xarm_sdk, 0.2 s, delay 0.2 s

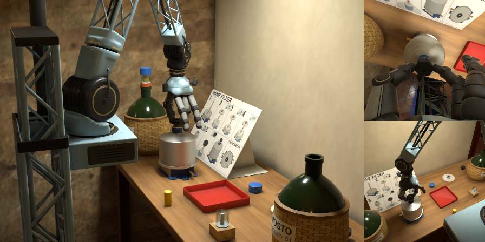R 448 314 221, 0 0 -100, 29 -96 0, 40, tips 0 -34 175, 30 97 175, 0 29 177, -30 97 175. Camera -205 -1573 774, 32 91 -27, 94 -34 0
arm.set_servo_cartesian([447.8, 314.0, 220.9, -179.8, 0.0, 17.0])
arm.set_gripper_position(222)
arm.move_thumb(0.0, -33.6, 175.2)
arm.move_index(30.3, 97.0, 175.1)
arm.move_middle(0.0, 29.5, 177.4)
arm.move_ring(-30.3, 97.0, 175.1)

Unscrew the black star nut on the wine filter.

arm.set_servo_cartesian([445.8, 313.8, 221.8, -179.7, -0.7, 62.2])
arm.set_gripper_position(140)
arm.move_thumb(0.0, -10.8, 167.1)
arm.move_index(30.3, 95.2, 175.9)
arm.move_middle(0.0, -3.6, 164.1)
arm.move_ring(-30.3, 95.2, 175.9)
